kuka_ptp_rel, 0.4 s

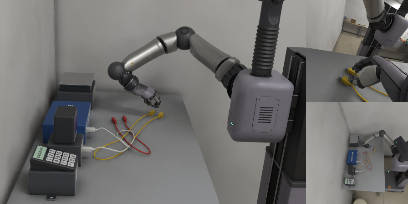R joints 126 47 32 89 134 110 62, 360 -306 53, -31 -41 -86, -86 51 6, 17, tips 13 25 104, 20 54 105, 5 56 105, -9 34 55. Torso joints 698. Base. Camera 495 1254 649, -8 -93 -35, -100 6 6

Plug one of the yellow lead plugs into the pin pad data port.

PTP_REL {A1 -3.49, A2 -0.61, A3 -1.19, A4 -1.38, A5 -0.77, A6 -3.45, A7 -1.60}
GRIP(18.2)
SET_thumb({thumb_x 0.1, thumb_y -2.4, thumb_z 1.1})
SET_index({index_x 0.0, index_y 1.2, index_z 1.0})
SET_middle({middle_x 0.0, middle_y 0.1, middle_z 1.0})
SET_ring({ring_x 0.2, ring_y -0.1, ring_z 0.9})
